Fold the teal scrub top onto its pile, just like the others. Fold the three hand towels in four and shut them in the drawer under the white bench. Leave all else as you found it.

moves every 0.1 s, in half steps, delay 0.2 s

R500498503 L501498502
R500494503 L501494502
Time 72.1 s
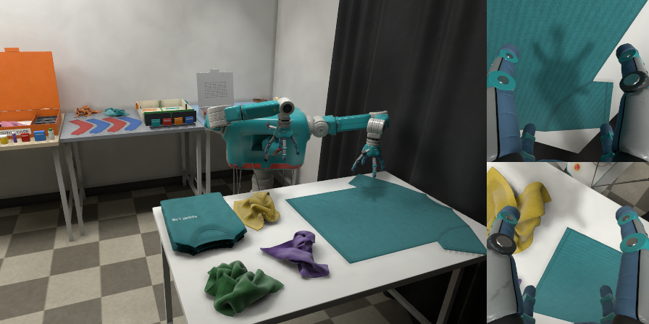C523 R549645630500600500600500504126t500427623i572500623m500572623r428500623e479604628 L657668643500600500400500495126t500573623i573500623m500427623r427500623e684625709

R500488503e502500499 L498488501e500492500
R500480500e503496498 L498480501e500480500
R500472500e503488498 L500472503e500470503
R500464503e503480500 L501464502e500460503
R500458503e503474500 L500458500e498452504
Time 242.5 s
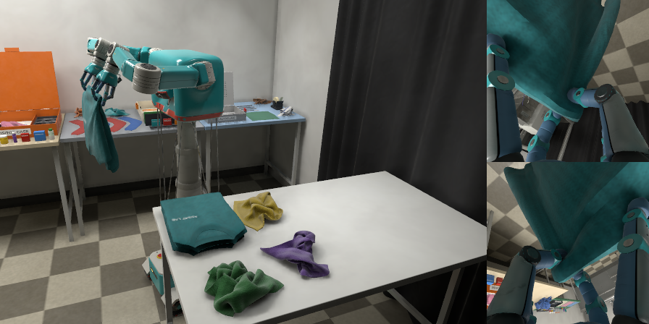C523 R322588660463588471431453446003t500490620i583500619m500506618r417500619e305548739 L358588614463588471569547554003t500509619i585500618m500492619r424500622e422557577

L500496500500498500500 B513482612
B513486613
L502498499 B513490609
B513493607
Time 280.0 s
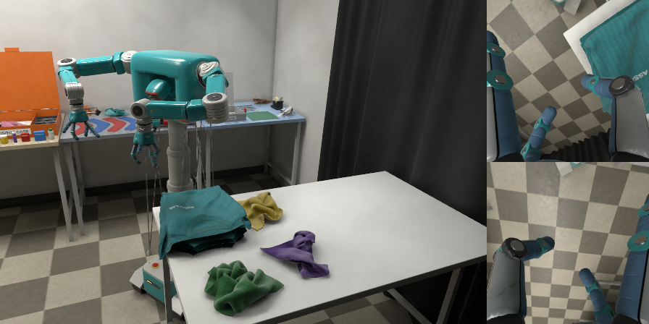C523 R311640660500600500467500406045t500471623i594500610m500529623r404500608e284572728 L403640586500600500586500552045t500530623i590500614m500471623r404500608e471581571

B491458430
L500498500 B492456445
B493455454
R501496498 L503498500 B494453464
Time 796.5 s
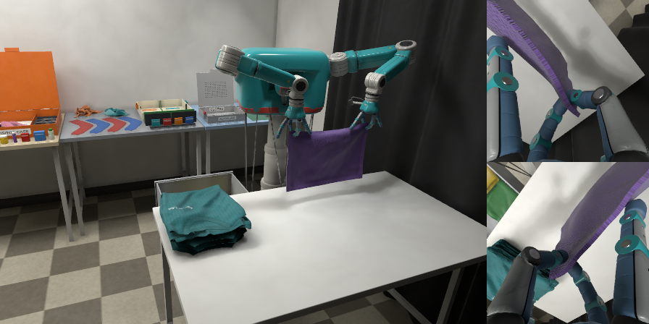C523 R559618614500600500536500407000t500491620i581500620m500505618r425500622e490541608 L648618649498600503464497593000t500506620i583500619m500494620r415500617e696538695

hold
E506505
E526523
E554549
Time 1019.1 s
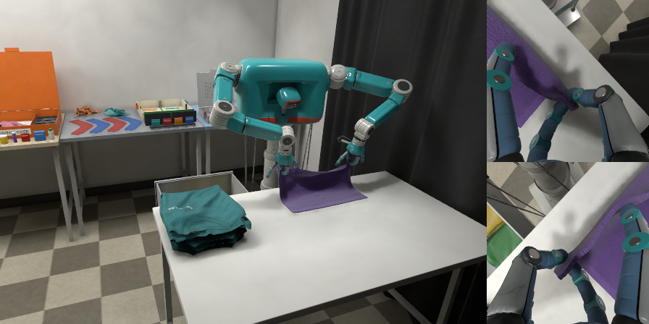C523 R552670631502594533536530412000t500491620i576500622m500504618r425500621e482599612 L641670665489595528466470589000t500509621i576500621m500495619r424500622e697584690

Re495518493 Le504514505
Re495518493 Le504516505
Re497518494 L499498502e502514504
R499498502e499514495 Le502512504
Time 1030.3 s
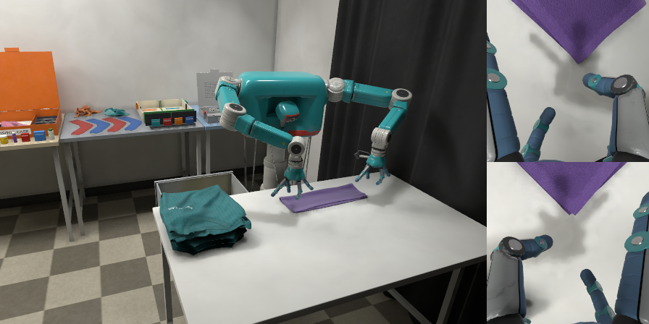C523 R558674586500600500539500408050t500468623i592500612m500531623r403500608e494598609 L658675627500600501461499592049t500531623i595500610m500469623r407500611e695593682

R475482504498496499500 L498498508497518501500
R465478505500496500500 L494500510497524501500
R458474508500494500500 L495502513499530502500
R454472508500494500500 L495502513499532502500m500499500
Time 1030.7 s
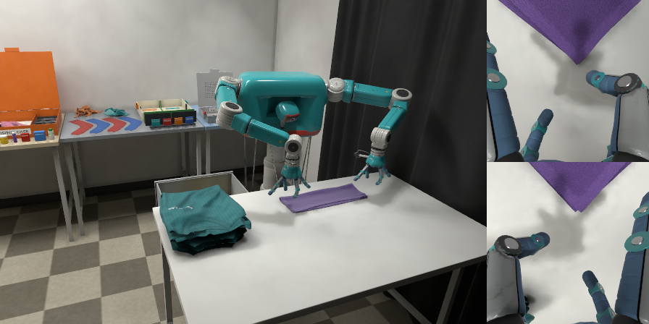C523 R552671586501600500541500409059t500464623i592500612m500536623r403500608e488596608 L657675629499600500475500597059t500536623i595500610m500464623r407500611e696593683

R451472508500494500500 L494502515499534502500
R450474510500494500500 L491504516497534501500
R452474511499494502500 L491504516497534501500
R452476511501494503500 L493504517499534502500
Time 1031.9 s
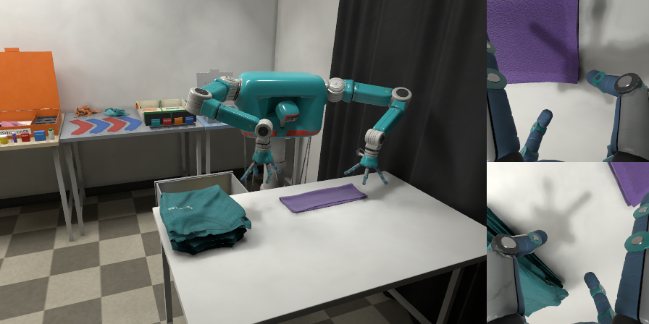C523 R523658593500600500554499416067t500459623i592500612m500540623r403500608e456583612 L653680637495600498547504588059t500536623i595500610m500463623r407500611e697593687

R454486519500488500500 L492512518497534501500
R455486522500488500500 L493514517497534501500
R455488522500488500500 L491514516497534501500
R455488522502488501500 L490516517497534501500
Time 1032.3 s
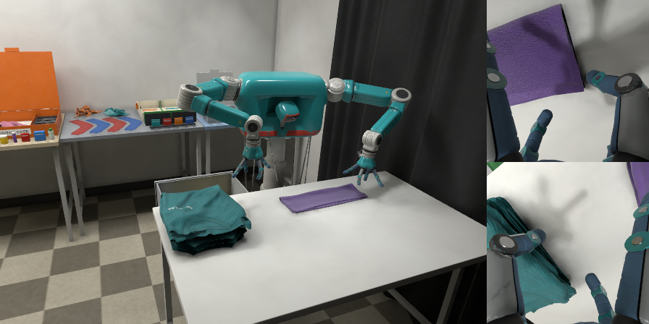C523 R511655597501600499562499422069t500459623i592500612m500541623r403500608e446581616 L651684640494600498570506571059t500536623i595500610m500463623r407500611e697594687

R455488522502488501500 L489518519497532501500
R455488525500488500500 L490518517495532501500
R459492522500490500500 L491516516497530501500
R465494521500492500500 L491514516497526501500
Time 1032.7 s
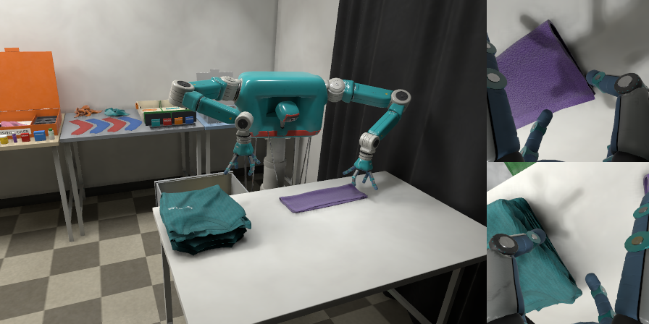C523 R503654602500600500568499427069t500459623i592500612m500541623r403500608e437578622 L649688644493600497584508554059t500536623i595500610m500463623r407500611e697596688

R472496516500494500500 L494510510497520501500
R482496510500494500500 L497506510500514500500
R491496507 L500502504500508500500
hold
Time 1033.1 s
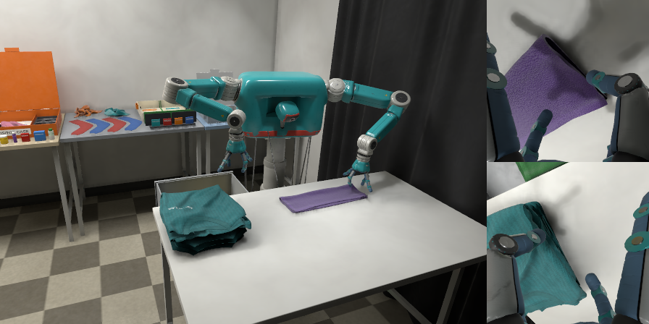C523 R496653605501600500572499431069t500459623i592500612m500541623r403500608e432577627 L647690646492600497591508540059t500536623i595500610m500463623r407500611e697597688

L500498500
hold
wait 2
L500506500
L499514497
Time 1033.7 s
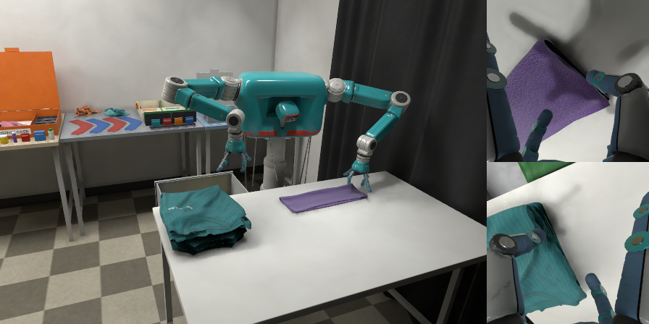C523 R496653605500600500572499431069t500459623i592500612m500541623r403500608e431577627 L647691646492600497592509539059t500536623i595500610m500463623r407500611e697597688

L498518496
L498520496
L498520499
L499518502
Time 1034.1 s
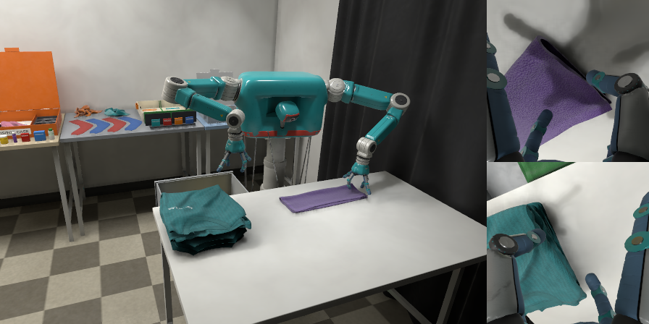C523 R496653605500600500572499431069t500459623i592500612m500541623r403500608e431577627 L647695645492600497592509539059t500536623i595500610m500463623r407500611e696600687

L499518502
L502518501
L502510501
hold
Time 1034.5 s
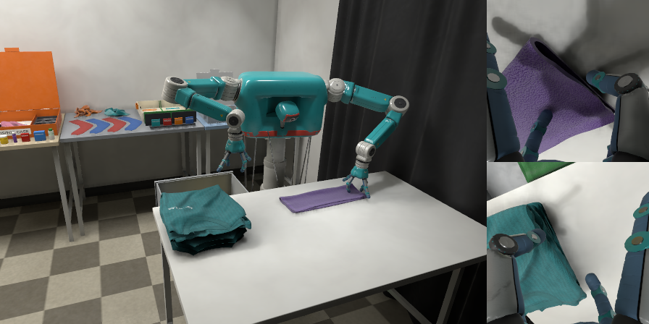C523 R496653605501600500572499431069t500459623i592500612m500541623r403500608e431577627 L647699645492600497592508539059t500536623i595500610m500463623r407500611e695603686

Lt500498500i501500499m500503500r497500497
Lt500491498i499500500m500513497r498500499
Lt500484495i497500502m500525492r501500501
Lt500479493i495500504m500530488r503500503
Lt500489497i493500506m500517495r506500505
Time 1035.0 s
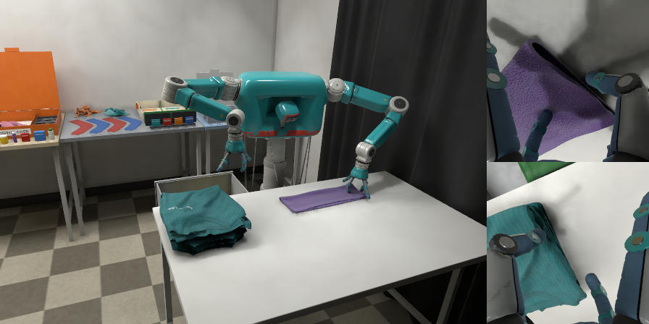C523 R496653605501600500572499431069t500459623i592500612m500541623r403500608e431577627 L647699645492600497592508539050t500531622i593500611m500468622r407500611e695604686

Lt500500502i492500505m500499503r506500504
L499498502t500506505i495500503m500490507r504500503
Lt500507504i501500499m500489506r500500499
Lt500508502i509500494m500488504r494500495
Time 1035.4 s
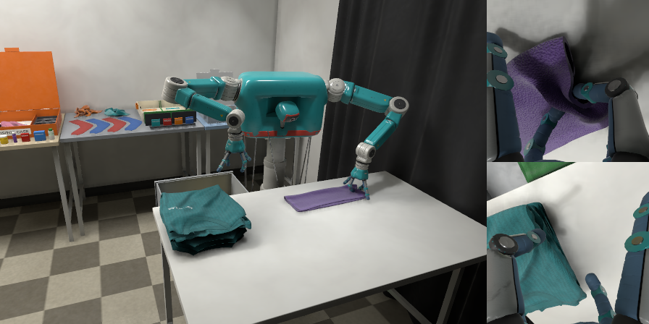C523 R496653605500600500572499431069t500459623i592500612m500541623r403500608e431577627 L647700645492600497592508539020t500519619i584500618m500486617r413500616e695604686

Lt500509502i510500493m500487504r492500494
Lt500508502i509500493m500488503r492500493
Lt500508502m500489503
Lt500507501i503500497m500490502
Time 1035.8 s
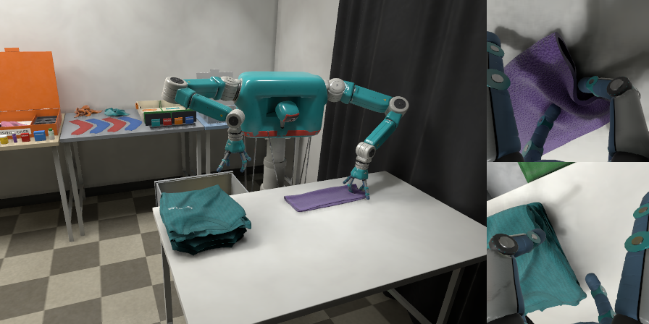C523 R496653605501600500572499431069t500459623i592500612m500541623r403500608e431577627 L647699645492600497592509539039t500527622i592500612m500474622r405500610e695604686

Lt500507501i503500497m500491501r497500497
Lt500503501m500497501r497500497
Lt500495499i503500497m500509498r498500498
Lt500486496i501500499m500522493r501500500
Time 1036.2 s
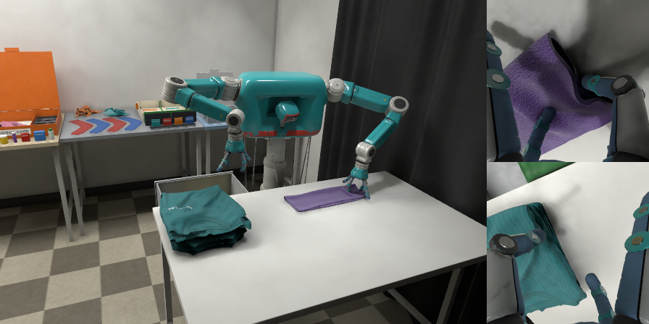C523 R496653605501600500572499431069t500459623i592500612m500541623r403500608e431577627 L647699645492600497592509539049t500530622i592500612m500468623r406500611e695604686

Lt500478491i499500501m500533485r502500502
Lt500482492i497500503r504500503
Lt500492498i496500503m500511496r504500503
Lt500499502i496500503m500502502
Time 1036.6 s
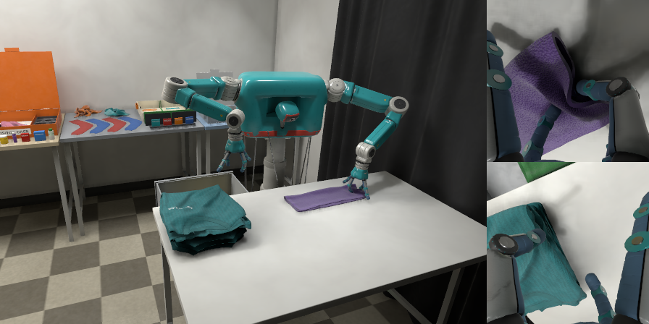C523 R496653605500600500572499431069t500459623i592500612m500541623r403500608e431577627 L647700645492600497592509539011t500515617i591500613m500490615r410500614e695604686

Lt500502503i499500500m500498503r499500500
Lt500507503i505500496m500490505r494500496
Lt500510503i505500496m500484506
Lt500510503i506500495m500484506
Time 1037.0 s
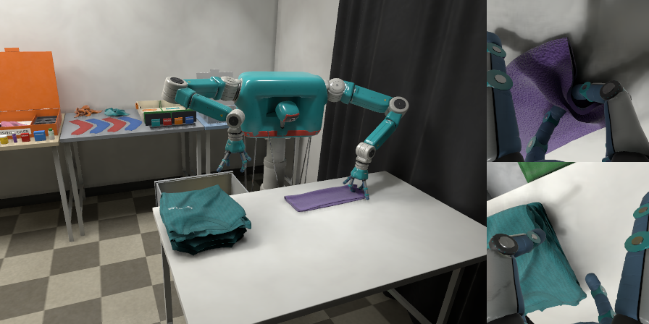C523 R496653605500600500572499431069t500459623i592500612m500541623r403500608e431577627 L647700645492600497592509539012t500516620i587500616m500490617r412500615e695604686

Lm500484505r495500495
Lt500505501m500487503r496500496
Lt500504501i504500497m500488503
Lt500502501i507500494m500495502
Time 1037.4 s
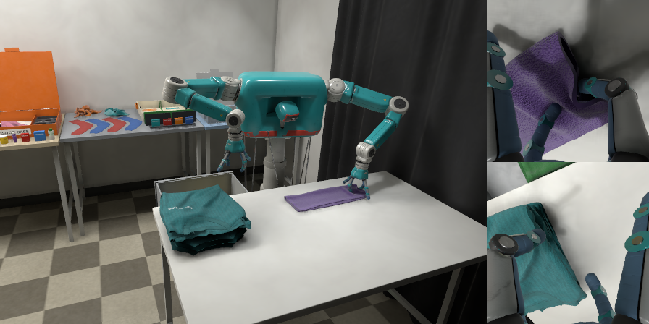C523 R496653605501600500572499431069t500459623i592500612m500541623r403500608e431577627 L647699645492600497592509539035t500524622i590500614m500476622r406500610e695604686

Lt500493498i506500495m500510497r500500501
Lt500485494i501500499m500524490r502500502
Lt500477488i497500502m500533481r505500504
Lt500483491i494500505m500525486r505500504
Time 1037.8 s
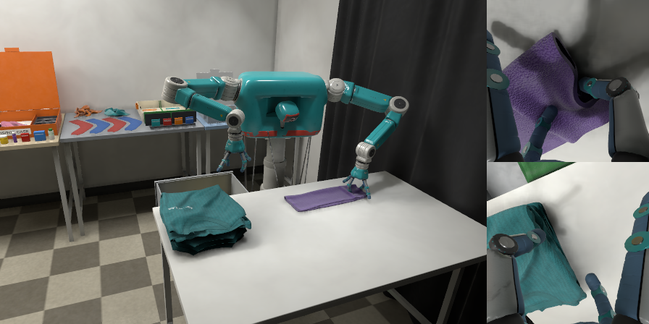C523 R496653605501600500572499431069t500459623i592500612m500541623r403500608e431577627 L647699645492600497592509539025t500519621i594500611m500481620r404500609e695604686

Lt500493498i495500504m500509496r505500504
Lt500497500i495500504m500505499r505500504
Lt500497500i495500503m500504499r505500504
Lt500495498m500507498r506500504
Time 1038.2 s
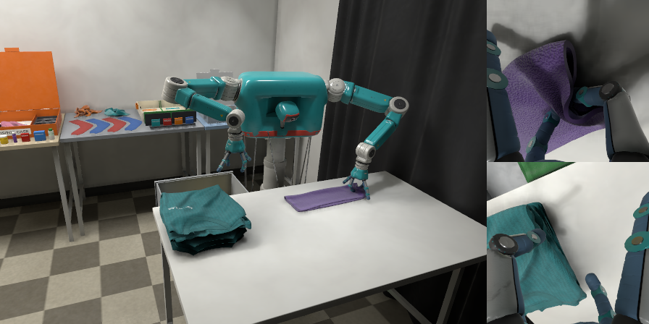C523 R496653605500600500572499431069t500459623i592500612m500541623r403500608e431577627 L647700645492600497592509539007t500512619i589500615m500491617r410500614e695604686

Lt500493498i498500501m500508498r506500504
Lt500491497i496500502m500510497r506500503
Lt500490496i494500503m500511495r506500503
Lt500487494m500515492r505500503
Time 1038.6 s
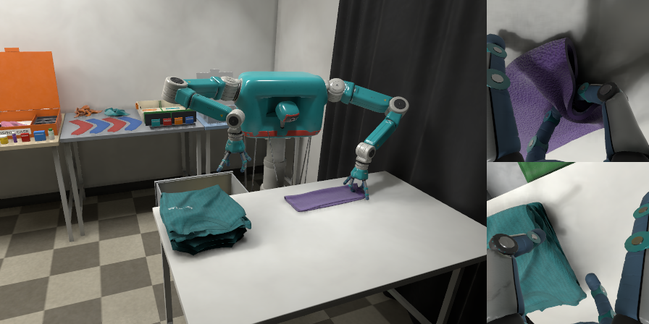C523 R496653605501600500572499431069t500459623i592500612m500541623r403500608e431577627 L647700645492600497592509539006t500512621i584500618m500492618r417500618e695604686

Lt500483489i495500502m500521485r505500503
Lt500482488i496500502m500523483
Lt500481487m500524482
Li498500501
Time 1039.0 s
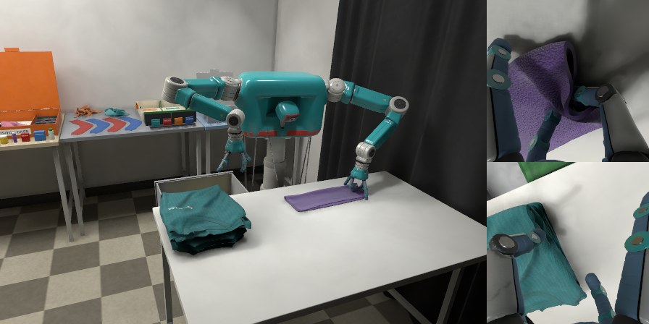C523 R496653605501600500572499431069t500459623i592500612m500541623r403500608e431577627 L647699645492600497592509539005t500510621i578500620m500492619r422500621e695604686

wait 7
L497498501
L497494501
L497488498
L497482498501500498500
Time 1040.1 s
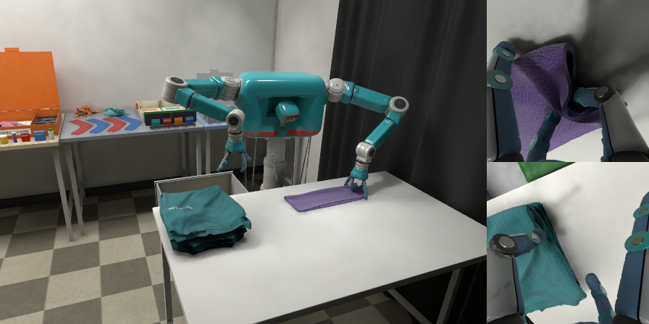C523 R496653605500600500572499431069t500459623i592500612m500541623r403500608e431577627 L647699645492600497592508539004t500510621i576500622m500492619r423500622e695604686

L494480499
L494478499499500497500
L495476497
L494476499501500498500
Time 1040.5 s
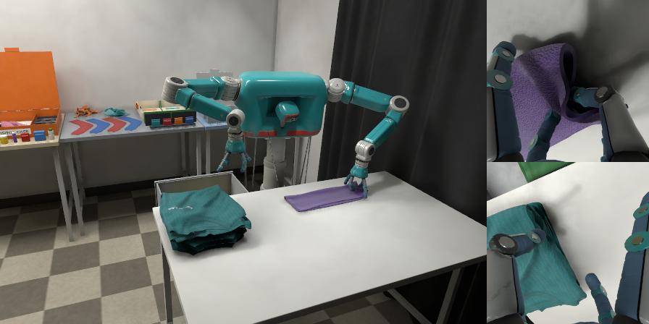C523 R496653605500600500572499431069t500459623i592500612m500541623r403500608e431577627 L646696645493600498592508539004t500510621i576500622m500492619r423500622e695602685

L494476499
L497478498501500498500
L496480500m500524481
L496482500501500498500
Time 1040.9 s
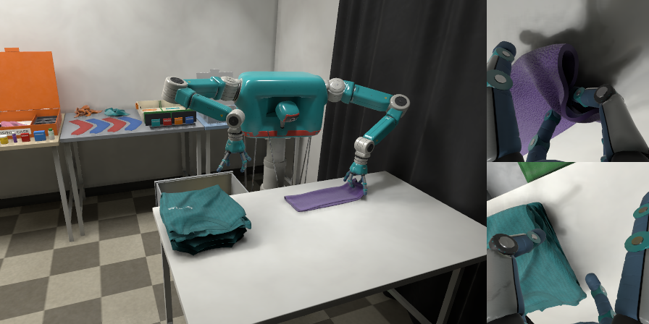C523 R496653605500600500572499431069t500459623i592500612m500541623r403500608e431577627 L645691644494600498592506539004t500510621i576500622m500492619r423500622e695600685

L496484500
L496488500
hold
hold
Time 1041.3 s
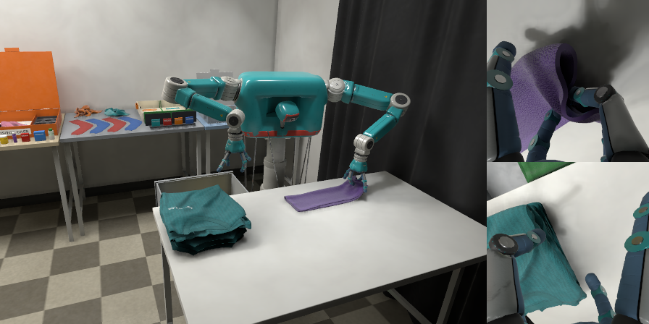C523 R496653605500600500572499431069t500459623i592500612m500541623r403500608e431577627 L644688644495600498592505539004t500510621i576500622m500492619r423500622e695599684

hold
L498492499e498492492
L494486499501500498500
L490480497502500497500
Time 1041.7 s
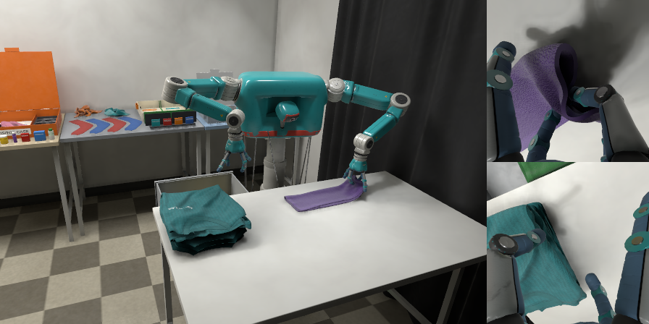C523 R496653605500600500572499431069t500459623i592500612m500541623r403500608e431577627 L644687643495600498592505539004t500510621i576500622m500492619r423500622e695598684

L486474496502498497500
L481468493501498494500
L477466491501500494500
L476466490503500495500
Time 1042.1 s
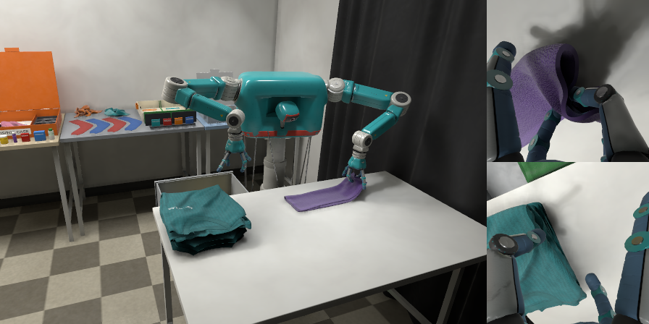C523 R496653605500600500572499431069t500459623i592500612m500541623r403500608e431577627 L641683642498600499592502540004t500510621i576500622m500492619r423500622e694597680

L473466491503498495500
L473470491501498494500
L471472490502500492500
L468474488504500493500m500524482
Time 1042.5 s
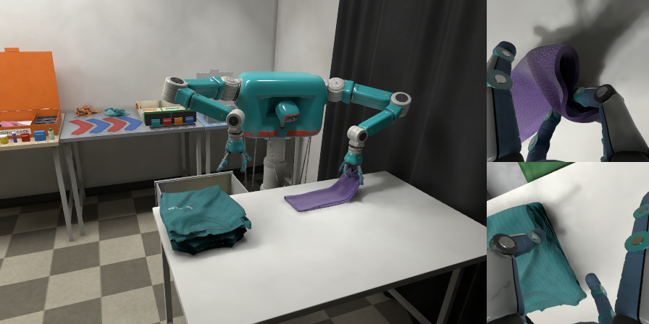C523 R496653605500600500572499431069t500459623i592500612m500541623r403500608e431577627 L635676640502600501591497541004t500510621i576500622m500492619r423500622e692596674

L466478487503500495500
L466482487503500495500
L464482486501500494500
L462482485501500494500
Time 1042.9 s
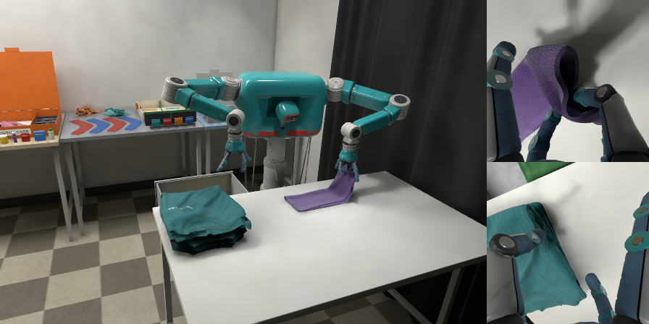C523 R496653605500600500572499431069t500459623i592500612m500541623r403500608e431577627 L628672637507600504591492541004t500510621i576500622m500493619r423500622e687598666

L462484485503500495500
L464486486503500495500
L464486486501500494500
L461488487501500494500
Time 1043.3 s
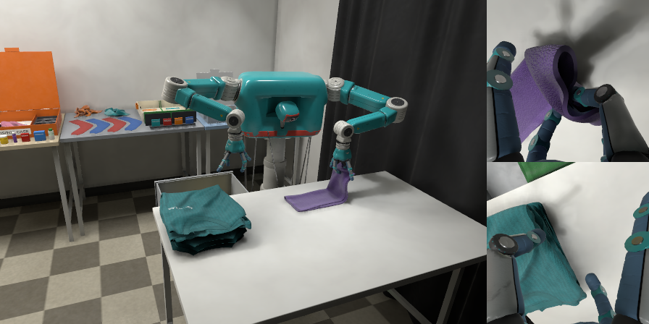C523 R496653605500600500572499431069t500459623i592500612m500541623r403500608e431577627 L621669634511599506591488541004t500510621i576500622m500493619r423500622e680599657

L460492486503500495500
L462494485503500495500
L462496485501500494500
L461500487501500494500
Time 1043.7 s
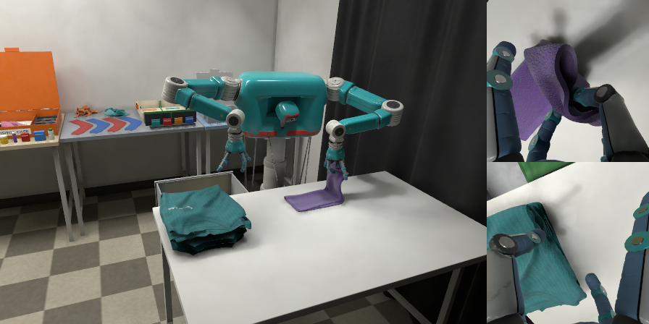C523 R496653605500600500572499431069t500459623i592500612m500541623r403500608e431577627 L612667630516598508590482540004t500511621i576500622m500493619r423500622e672601649

L461502487501500494500
L462504485503500495500
L464508486503500495500
L464510486501500494500t500480486
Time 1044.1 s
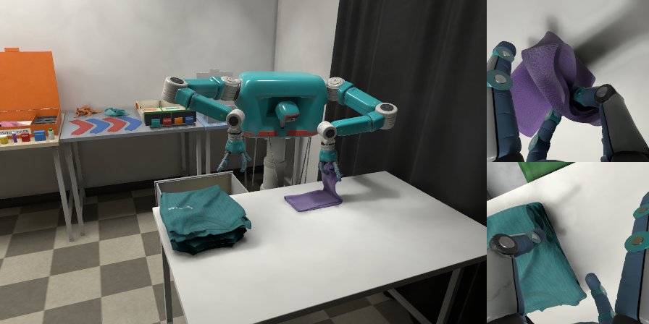C523 R496653605500600500572499431069t500459623i592500612m500541623r403500608e431577627 L604668626520598510589478540004t500511621i576500622m500493619r423500622e662603642

L464512486501500494500
L464512486501500494500
L463514488503500495500
L463514488504500493500
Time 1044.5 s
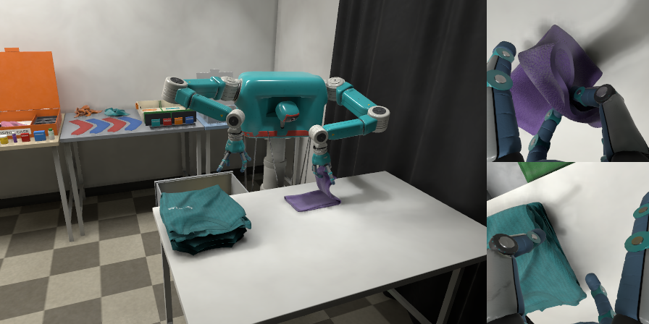C523 R496653605500600500572499431069t500459623i592500612m500541623r403500608e431577627 L597671623524596511588474540004t500511621i576500622m500493619r423500622e652605637

L466516487502500492500
L466516487501500494500
L468518488501500494500
L469522489502500492500
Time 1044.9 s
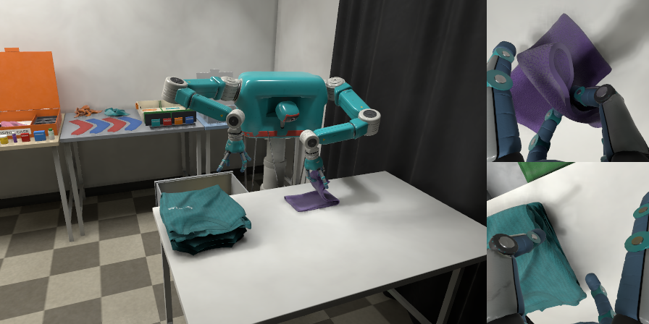C523 R496653605500600500572499431069t500459623i592500612m500541623r403500608e431577627 L589675620529595514586468539004t500511622i576500622m500494619r423500622e641608634

L469524489502500492500
L471524490502502492500
L473526491502502492500
L474528489504500493500
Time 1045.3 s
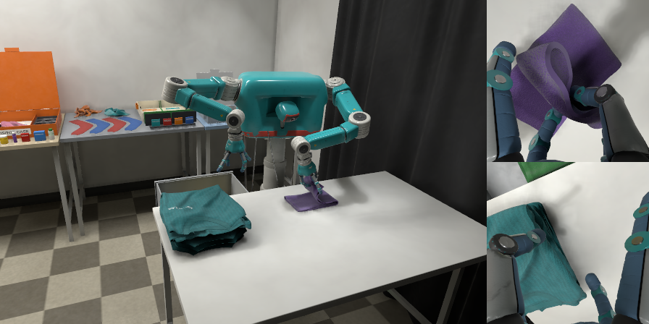C523 R496653605500600500572499431069t500459623i592500612m500541623r403500608e431577627 L583680618534593515585462538004t500511622i576500622m500494618r423500622e630611633

L473530491505500491500
L475530492505500487500
L477530491505500484500
L481528493505500484500
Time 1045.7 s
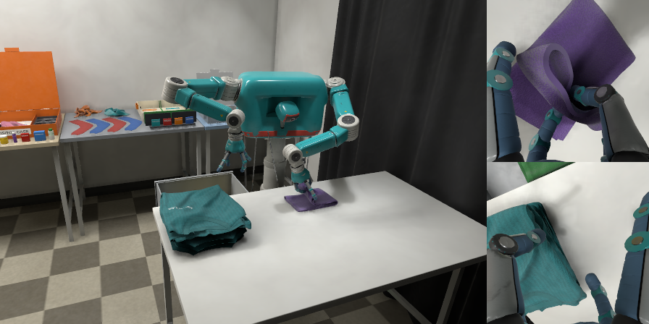C523 R496653605500600500572499431069t500459623i592500612m500541623r403500608e431577627 L578687615541589519582455536004t500511622i576500622m500494618r423500622e618615634

L484526495505500487500
L488520497504500489500
L492512498502500492500
L496504500
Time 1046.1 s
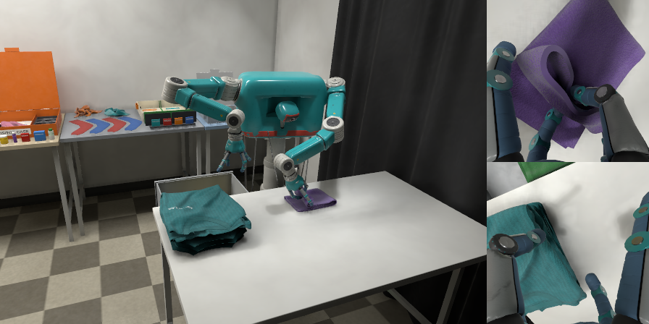C523 R496653605500600500572499431069t500459623i592500612m500541623r403500608e431577627 L574693614550583523576445534004t500511622i576500622m500494618r423500622e604619638

hold
hold
hold
Lm500521484
L499498502t500485490i505500498m500515490r495500497
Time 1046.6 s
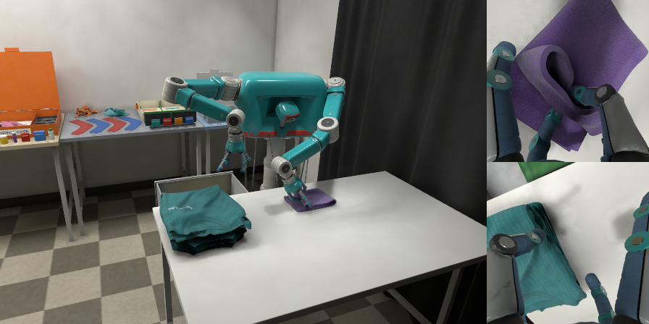C523 R496653605501600500572499431069t500459623i592500612m500541623r403500608e431577627 L574694614551583523576444534004t500511622i576500622m500494618r423500622e601619639

L497498501t500498497i514500492m500499500r486500492
Lt500506501m500488505r485500491
Lt500510501i513500491m500482505
Lt500511501i510500492m500481505r494500495
L500496500t500507500i508500494m500489502r496500496
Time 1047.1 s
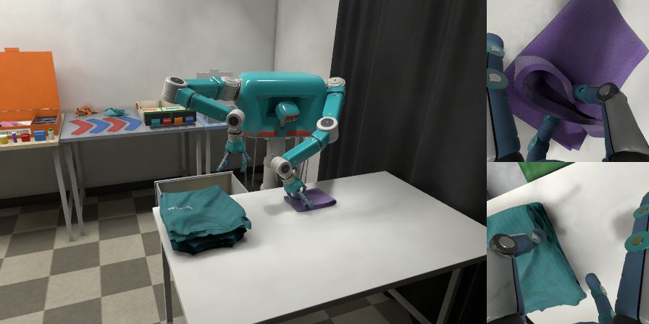C523 R496653605500600500572499431069t500459623i592500612m500541623r403500608e431577627 L574694614551583523576444534022t500519623i590500613m500483622r409500613e601619639

Lt500502500m500497501
L496498500499500502500t500499500m500501500r494500494
L491498499499500506500t500497499i499500500m500505498r495500496
L486498496497500510500t500493498i497500502m500510496r497500497
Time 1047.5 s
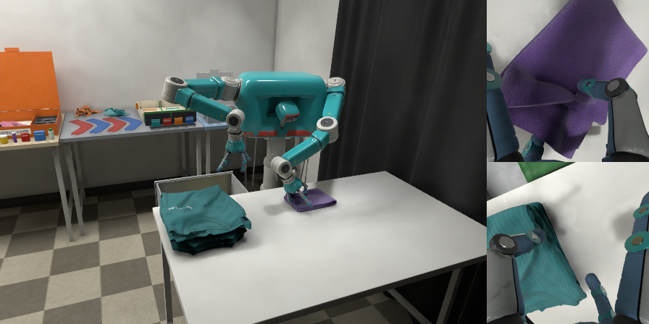C523 R496653605500600500572499431069t500459623i592500612m500541623r403500608e431577627 L573694613550583523576445534033t500523623i597500608m500476624r409500613e600619639

L481498493496500511500t500492497i495500504m500513495r502500501
L476498493494500515500t500495498i495500504m500508497r505500504
L472496493493500517500t500498500i495500504m500503500r505500504
L473496491493500517500t500501501i495500504m500498501r505500504
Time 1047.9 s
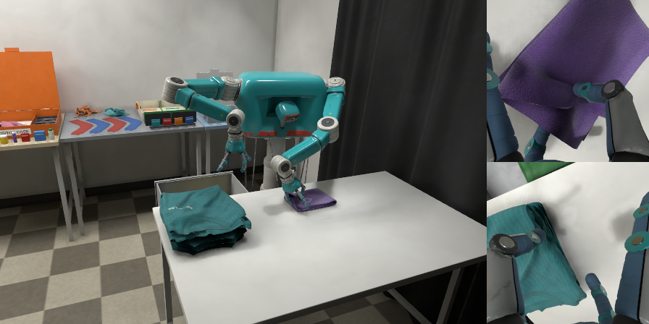C523 R496653605501600500572499431069t500459623i592500612m500541623r403500608e431577627 L569694612543588520580452536015t500516620i592500611m500487619r409500612e601619638

L473498491492500514500i495500504m500497502
L473498491492500514500t500501501i496500503m500497502r501500501
L473496491493500517500t500502501i499500501m500497502r499500499
L474496489493500517500t500505502i509500493m500493502r491500493
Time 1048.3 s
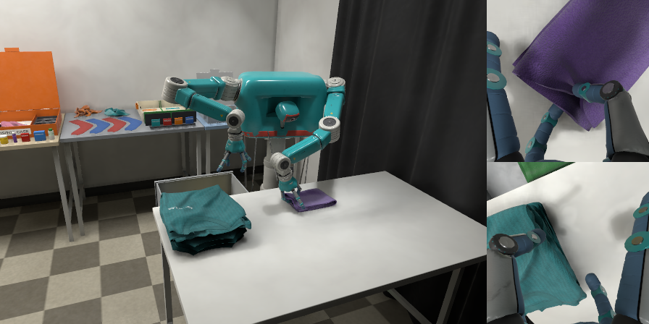C523 R496653605501600500572499431069t500459623i592500612m500541623r403500608e431577627 L562694609532594514586465539019t500517622i587500616m500485621r412500616e602618638

L473496491493500517500t500505501r492500493
L473496491492500518500r491500492
L476494490493500519500r495500495
L481484493494500515500r498500498
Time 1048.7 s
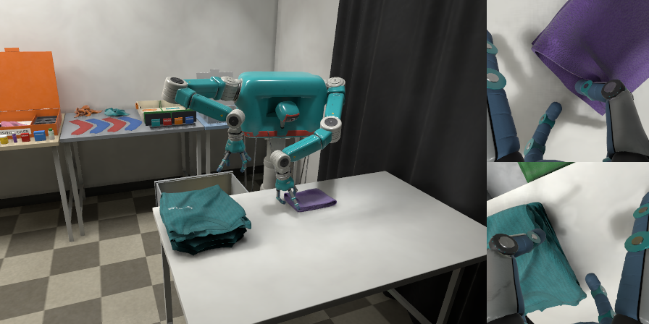C523 R496653605501600500572499431069t500459623i592500612m500541623r403500608e431577627 L556694607519598509589479540030t500522623i595500610m500479623r407500611e604618637

L487474495494500510500i501500499
L492468498495500509500
L497468498498500508500t500504500m500495500r498500498
L498468499t500507500m500493500r496500496
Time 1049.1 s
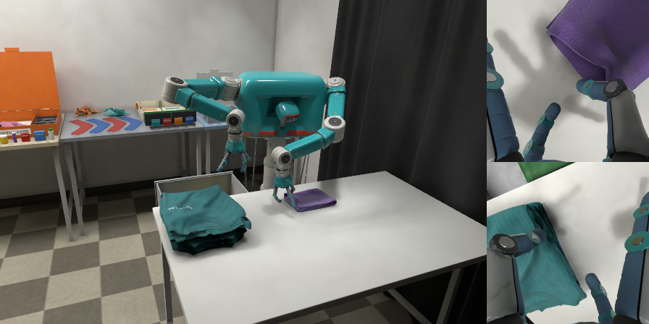C523 R496653605501600500572499431069t500459623i592500612m500541623r403500608e431577627 L554690605512599505590487541030t500522623i596500609m500478623r408500612e608617636

L502468501498500503500m500493500
L504466500
L507466500499500502500
L509468501499500502500
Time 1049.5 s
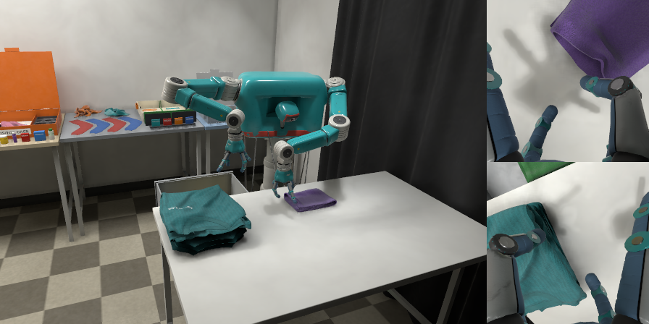C523 R496653605501600500572499431069t500459623i592500612m500541623r403500608e431577627 L554683605509600504591490541044t500529623i596500608m500472623r408500612e612614634

L511470502499500502500
L513470501501500503500e524482491
L516472500501500503500
L518472501499500502500
